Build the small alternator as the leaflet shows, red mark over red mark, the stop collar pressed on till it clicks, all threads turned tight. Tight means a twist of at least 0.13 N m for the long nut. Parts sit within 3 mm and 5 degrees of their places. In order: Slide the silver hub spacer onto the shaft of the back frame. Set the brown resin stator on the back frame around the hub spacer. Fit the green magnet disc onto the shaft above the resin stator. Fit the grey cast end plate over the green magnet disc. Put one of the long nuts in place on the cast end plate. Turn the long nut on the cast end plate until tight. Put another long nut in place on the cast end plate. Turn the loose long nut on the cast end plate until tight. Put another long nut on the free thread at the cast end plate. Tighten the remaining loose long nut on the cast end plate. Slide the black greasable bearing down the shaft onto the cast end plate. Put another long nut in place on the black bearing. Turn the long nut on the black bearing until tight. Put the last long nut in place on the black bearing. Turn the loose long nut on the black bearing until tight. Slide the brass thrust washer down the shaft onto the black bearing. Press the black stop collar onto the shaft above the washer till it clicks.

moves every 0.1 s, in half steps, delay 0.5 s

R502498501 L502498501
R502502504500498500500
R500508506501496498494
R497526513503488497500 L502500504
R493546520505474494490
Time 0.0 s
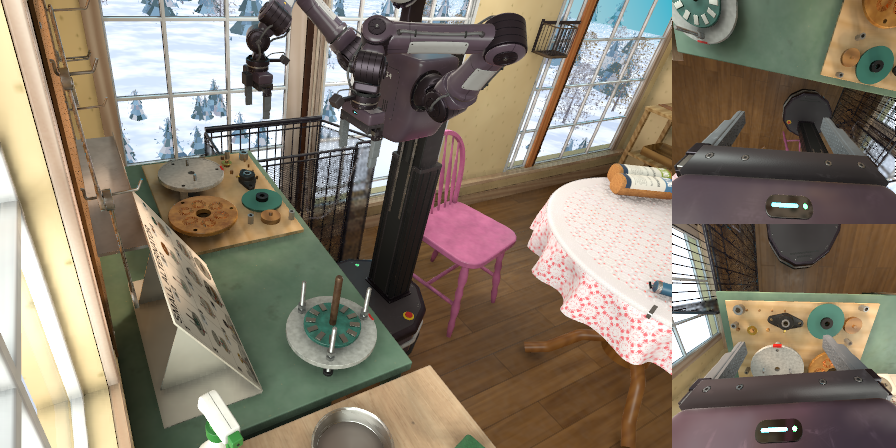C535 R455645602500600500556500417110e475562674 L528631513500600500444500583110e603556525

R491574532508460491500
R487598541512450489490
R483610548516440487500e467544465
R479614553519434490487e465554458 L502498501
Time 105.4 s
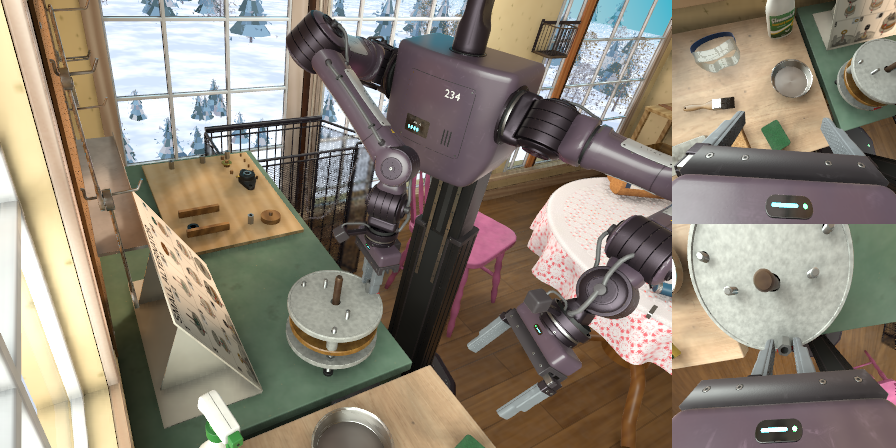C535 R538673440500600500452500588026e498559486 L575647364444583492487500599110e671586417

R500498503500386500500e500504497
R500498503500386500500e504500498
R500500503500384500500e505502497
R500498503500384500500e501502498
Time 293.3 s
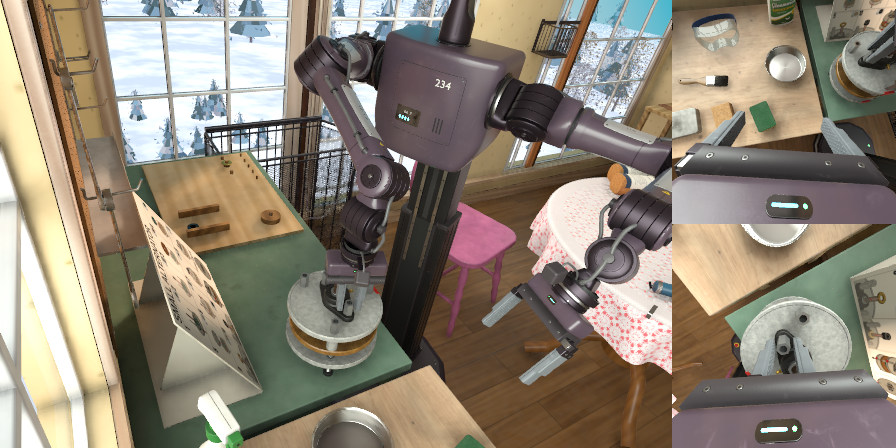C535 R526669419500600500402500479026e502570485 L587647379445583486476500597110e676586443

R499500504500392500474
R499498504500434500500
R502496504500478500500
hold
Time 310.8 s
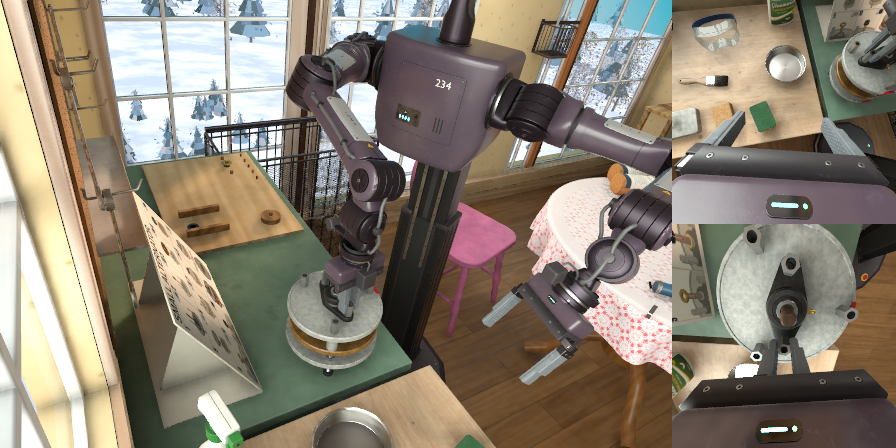C535 R526670420500600500580500560018e498579486 L587647379445583486476500597110e676586443

hold
hold
hold
R499496504
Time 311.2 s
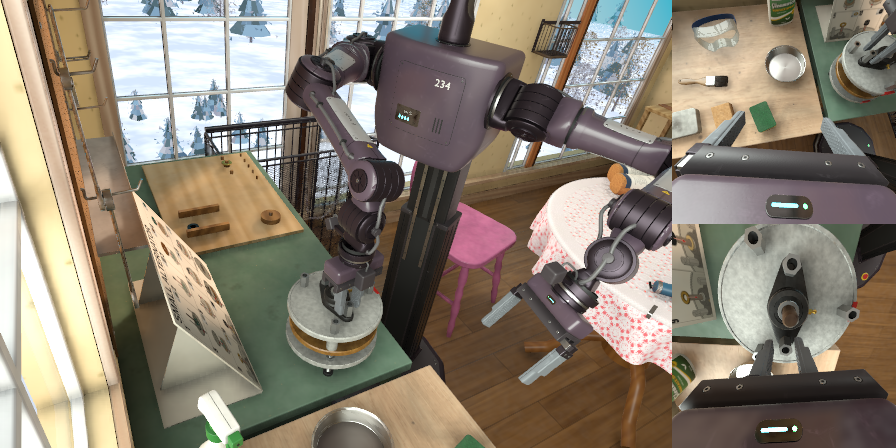C535 R525670419500600500581500559030e498579486 L587647379445583486476500597110e676586443

R502488504e514486496
R500474506e508470499
R498458506e507466501
R493444512500502500500e499456507
R485436521500506500500e490444515
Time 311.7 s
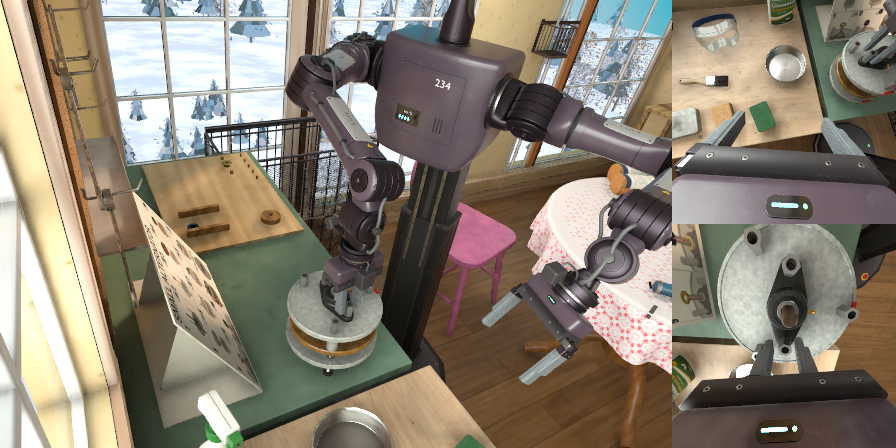C535 R525670419500600500581500559030e498579486 L587647379445583486476500597110e676586443

R468446541500512500500e467442530
R453464562500518500500e447452542
R439488582500522500500
R431506594500526500503
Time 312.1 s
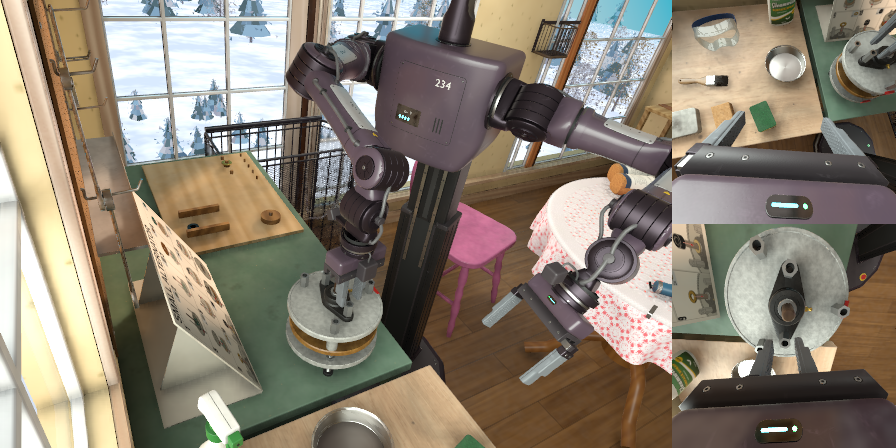C535 R525663420500600500581500559030e498573486 L587647379445583486476500597110e676586443

R431522601501530498500
R434532604501530498500e423514573
R435536605500528500500e432514578
R435536605500528500505e438520583
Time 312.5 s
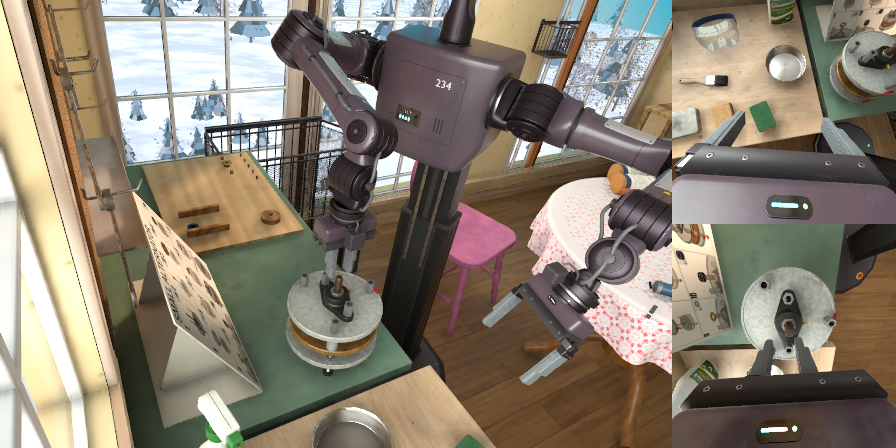C535 R517653430500600500587500550030e490561494 L587647379445583486476500597110e676586443

R435538605502530501500e444522589
R434538607502530501500e453522594
R432538605500528500500e460524600
R434536604500528500500e468528604
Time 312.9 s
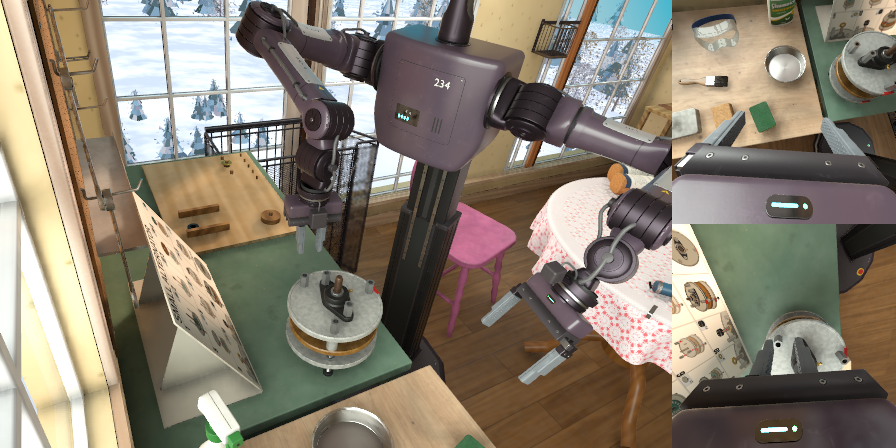C535 R502659451500600500595500530032e470562510 L586647379445583486476500597110e676586443

R435536605500530500500e478526607
R435538605500530500503e486534616
R435536605500528500500e497544618
R436534608500528500500e511548624
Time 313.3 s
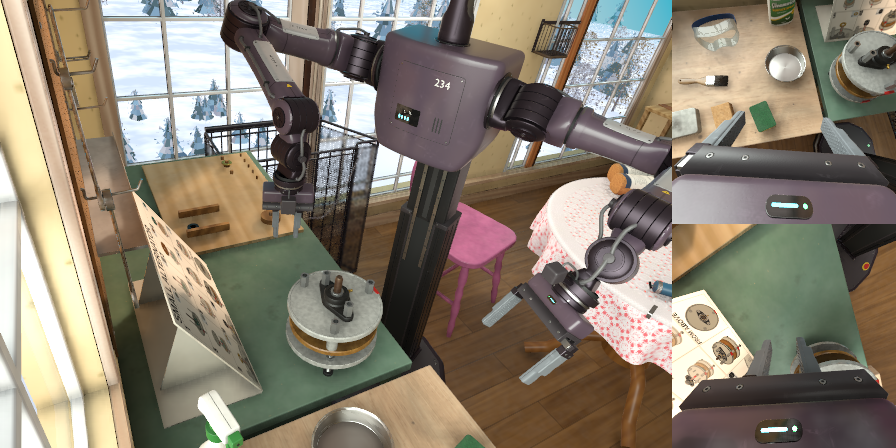C535 R488667474500600500600500508035e457566531 L587647379445583486476500597110e676586443

R440530612502530501500
R446526614502530501500
R450520615500530500500
R455516619500530500503
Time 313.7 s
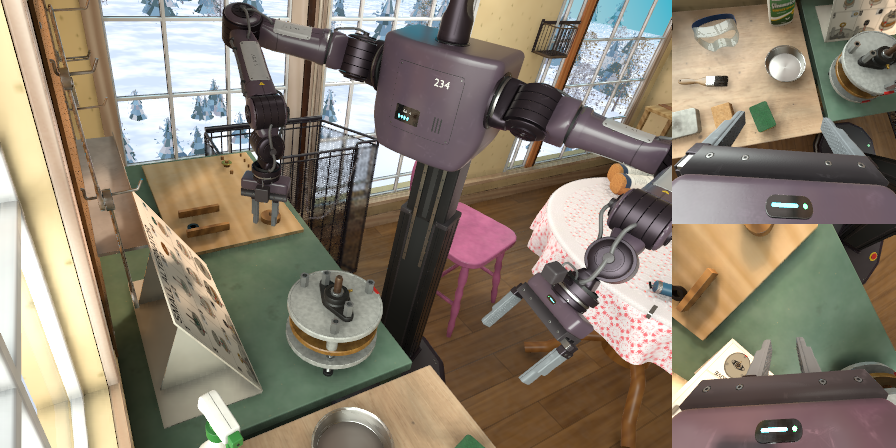C535 R473676496500600499599500485035e452573556 L587647379445583486476500597110e676586443

R456512620500530500500
R456510620502532501500e573514587
R458510621502532501500
R459510620502530501500
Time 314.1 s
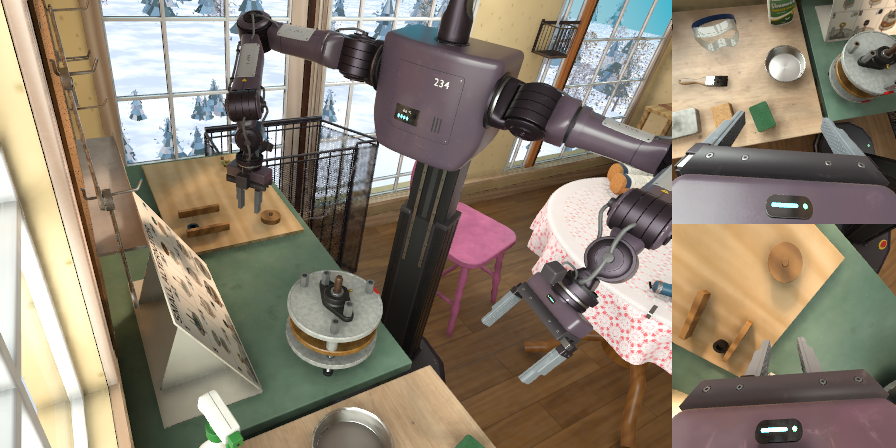C535 R460682521500600500593500463038e457582585 L586647379445583486476500597110e676586443

R456512620500530500500
R458512619500530500503e553506534
R458510621502530501500
R461510621502530501504
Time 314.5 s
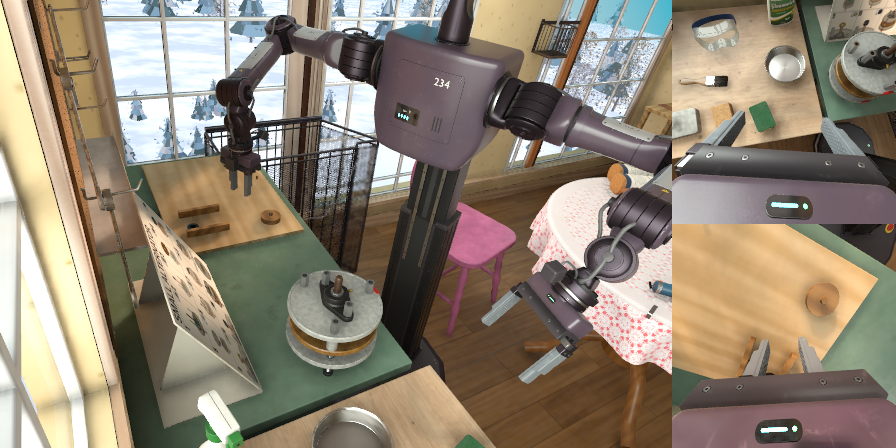C535 R450685547500600500582500443041e473588609 L587646379445583486476500597110e676585443

R461510621500532500500e525498513
R461510618500530500500e515502507
R465510617502528501500e507506504
R471508609502526501500
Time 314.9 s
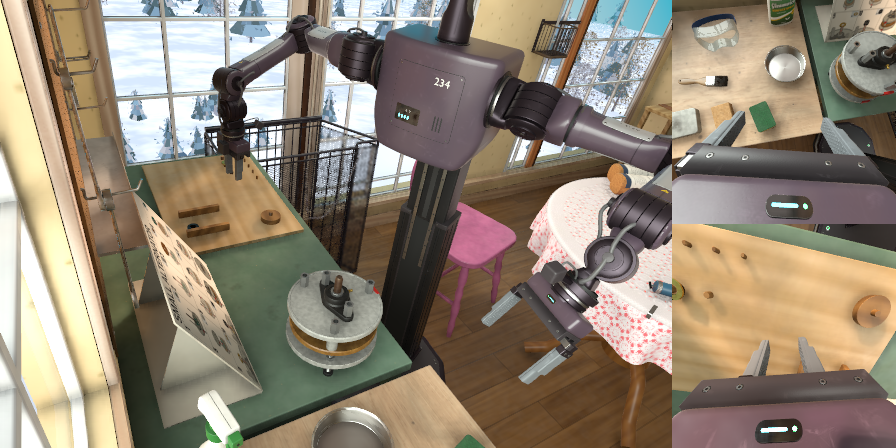C535 R441687573500600500567500425041e487588620 L587647379445583486476500597110e676585443

R479506587500522500500
R487504565500516500500
R493502539502510501500
R497500519
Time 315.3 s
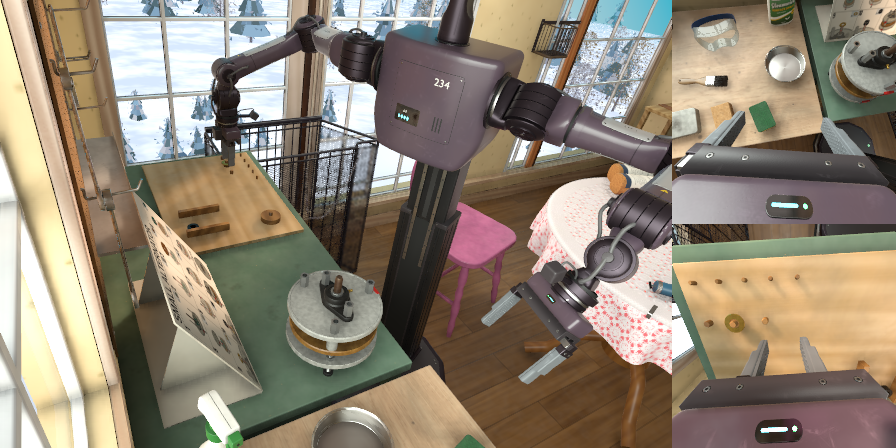C535 R432690600500600500548500412045e493588623 L586647379445583486476500597110e676585443

R499498507502502501500
hold
hold
R503500500
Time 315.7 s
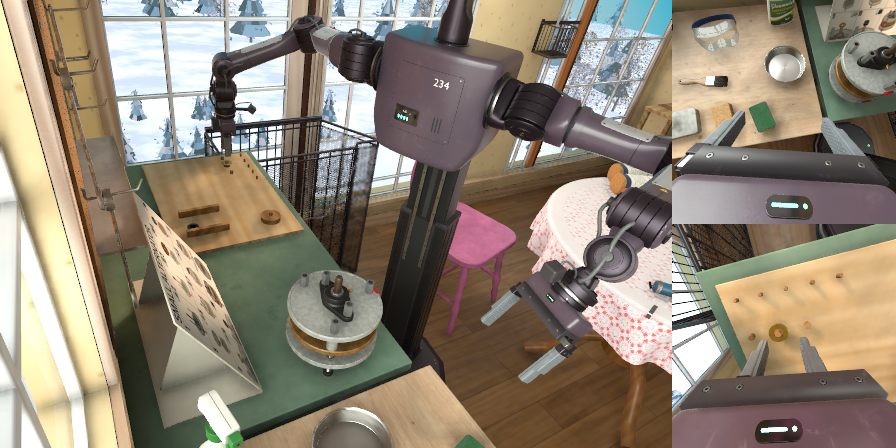C535 R427691617501600500534500406045e493588623 L586646379445583486476501597110e676586443

hold
R502502501500492500500
R502506501499482502500
R502514501497462500500
R502522501498444499500
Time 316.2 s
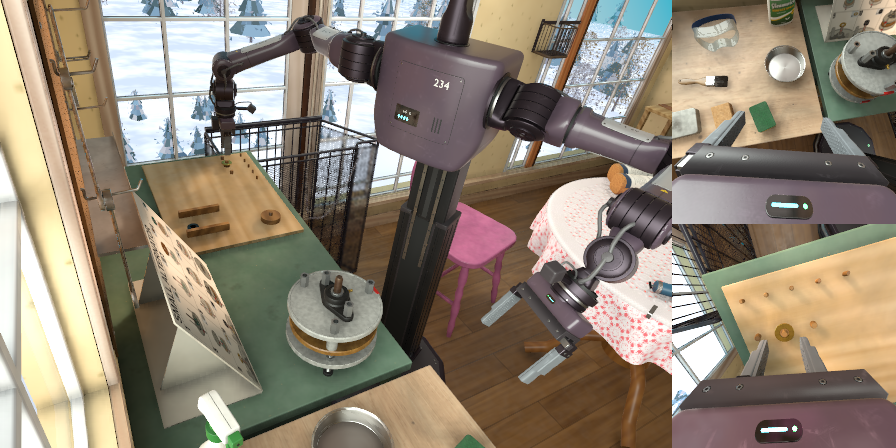C535 R427691619500600501533501405045e493588623 L586647379446583486476500597110e676586443

R500524500500442500500
R502522501500450500500
R502518501500470500500e490506494
R502518501499488502500e495510496
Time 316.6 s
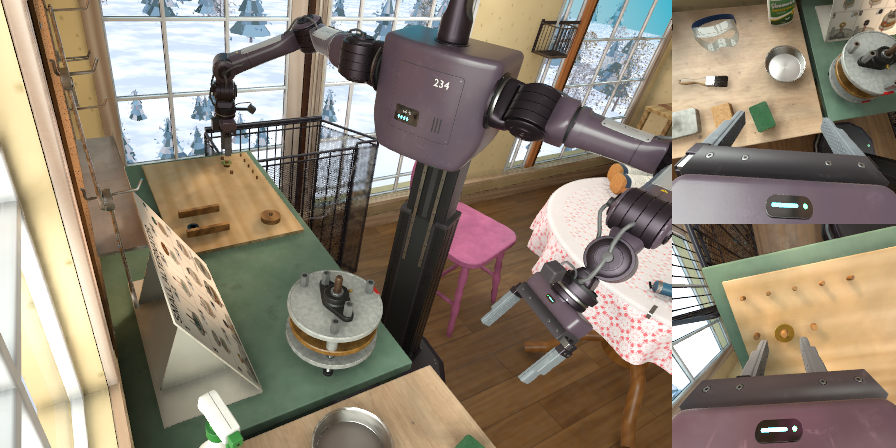C535 R427693619500600500542500409045e492588623 L586647379446583486476500597110e676586443

R502522501
R502526501
R501518498
R502508501
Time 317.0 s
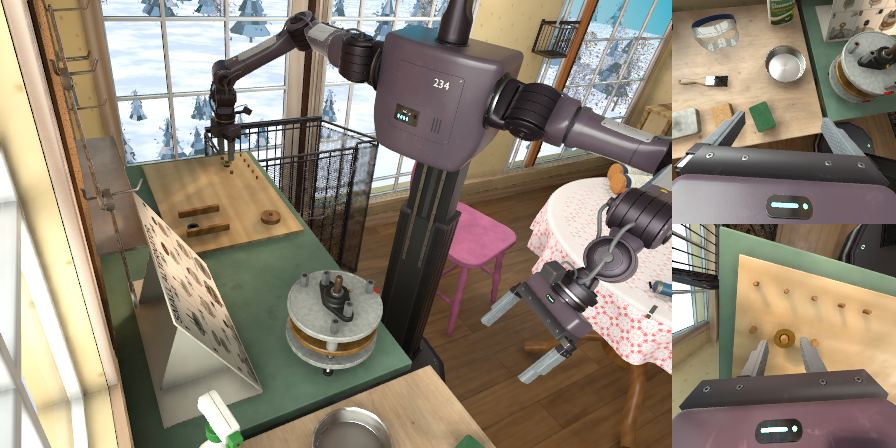C535 R427698619501600500574499433045e488586620 L586647379446583486476500597110e676586443

R503502503
hold
R503498500
hold
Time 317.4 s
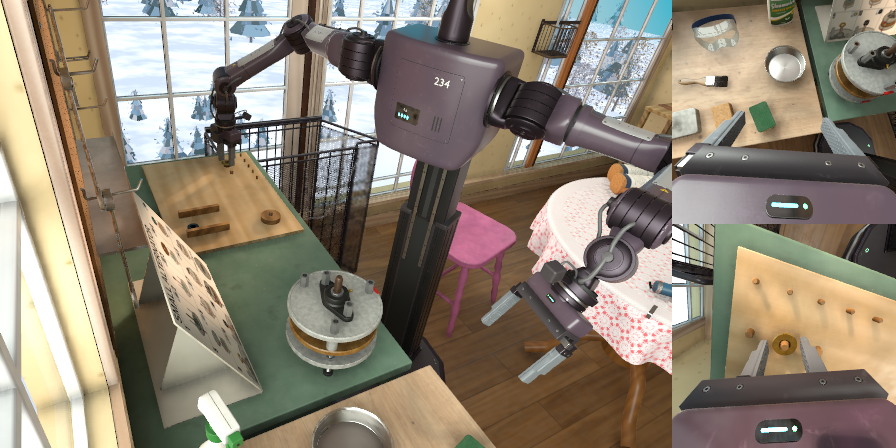C535 R427703619500600499576499435045e486588619 L586647379445583486476501597110e676585443

hold
hold
R503500500
R504500498
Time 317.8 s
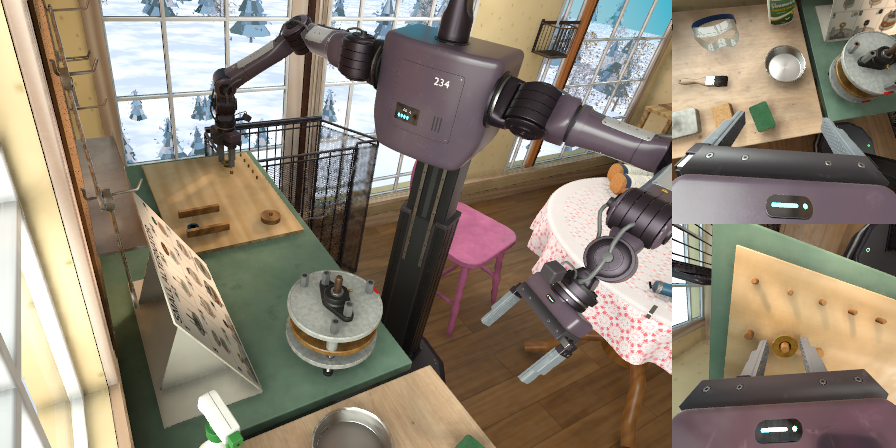C535 R427704619500600499576499435045e486589619 L586647379446583486476500597110e676585443

hold
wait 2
R502498501500500500460
R502498501500500500460
R502498501500500500460
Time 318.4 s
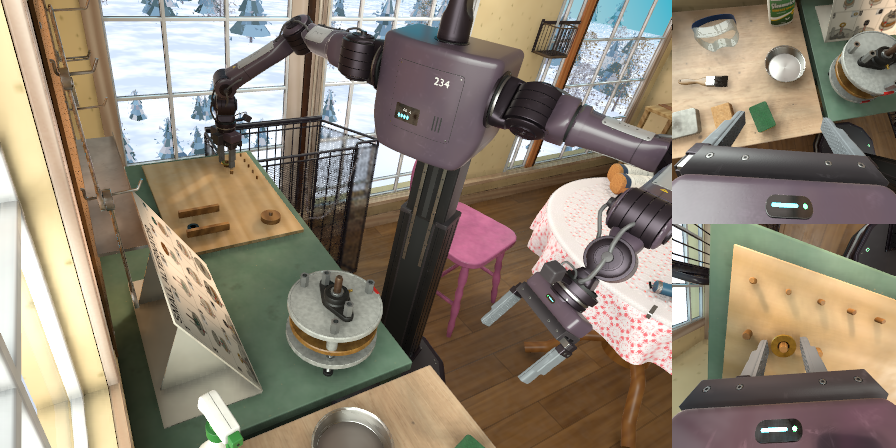C535 R427704618500600499576499435045e486589619 L586647379446583486476501597110e676585443

hold
hold
R503498500500500500467
hold
hold
R502500501
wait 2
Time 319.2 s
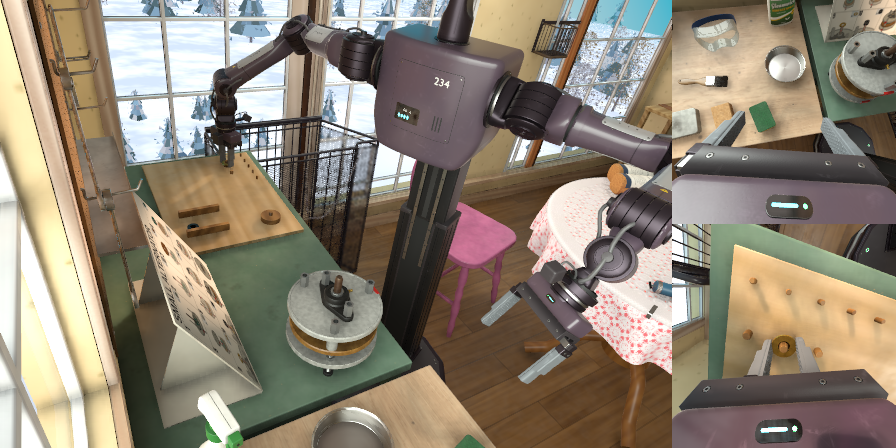C535 R427704618500600499576499435033e486588619 L586647379446583486476501597110e676585443

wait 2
R502496501
R502488501
R503476497
R506462490500496500500
R510454469500490500500
R514454446500484500500
